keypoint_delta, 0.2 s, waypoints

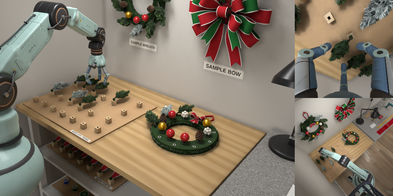R -245 607 1457, 0 100 0, -86 0 51, 73, tips 0 -44 147, 39 22 146, -39 23 147. Base. Camera 690, 1 43 90, 100 -3 0

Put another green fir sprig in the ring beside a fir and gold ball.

R500514502495499503507499496t500505500i496498500m504498500 B500500500
